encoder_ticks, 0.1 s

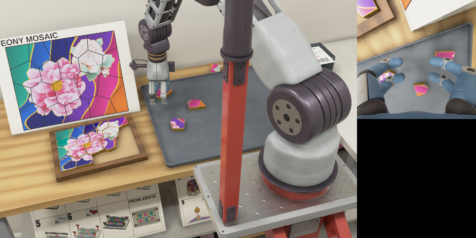R joints -21 49 101 0 31 39, 753 206 52, 0 0 -100, 95 -31 0, 49, tips 18 -32 132, 18 33 132, -18 32 132, -18 -33 132. Torso joints 516. Base. Camera -400 414 903, 76 -17 -63, -25 -97 -4
1807,2602,3192,2051,2400,2491,49,18,-32,132,18,33,132,-18,32,132,-18,-33,132,516,0,0,2048

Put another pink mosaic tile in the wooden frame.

1863,2616,3159,2041,2416,2222,49,18,-32,132,18,32,132,-18,33,132,-18,-32,131,516,0,0,2048
